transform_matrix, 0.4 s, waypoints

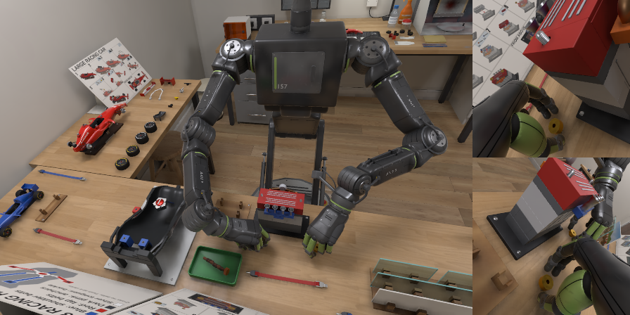R 558 -87 18, 5 13 -99, -35 93 11, 31, tips 15 24 124, 23 70 125, 6 70 125, -10 40 66, -21 39 60. L 533 98 18, 14 0 -99, -78 61 -11, 31, tips 15 -24 124, 24 -70 125, 6 -70 125, -10 -40 66, -21 -39 59. Base. Camera 950 29 751, -70 -23 -68, -22 97 -10
right matrix: -0.937 -0.345 0.046 0.558 -0.337 0.932 0.134 -0.087 -0.089 0.110 -0.990 0.018; gripper: 0.031; thumb: 0.015 0.024 0.124; index: 0.023 0.070 0.125; middle: 0.006 0.070 0.125; ring: -0.010 0.040 0.066; little: -0.021 0.039 0.060
left matrix: -0.607 -0.782 0.138 0.533 -0.790 0.614 0.003 0.098 -0.087 -0.107 -0.990 0.018; gripper: 0.031; thumb: 0.015 -0.024 0.124; index: 0.024 -0.070 0.125; middle: 0.006 -0.070 0.125; ring: -0.010 -0.040 0.066; little: -0.021 -0.039 0.059
base: 0.000 0.000 0.000

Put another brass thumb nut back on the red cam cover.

right matrix: -0.940 -0.338 0.047 0.558 -0.329 0.935 0.133 -0.088 -0.089 0.109 -0.990 0.016; gripper: 0.027; thumb: 0.015 0.028 0.124; index: 0.023 0.067 0.125; middle: 0.006 0.068 0.125; little: -0.021 0.039 0.059
left matrix: -0.607 -0.783 0.137 0.533 -0.790 0.613 0.004 0.098 -0.087 -0.106 -0.991 0.017; gripper: 0.026; thumb: 0.015 -0.028 0.124; index: 0.024 -0.067 0.125; middle: 0.006 -0.068 0.125; ring: -0.010 -0.039 0.066; little: -0.021 -0.040 0.059
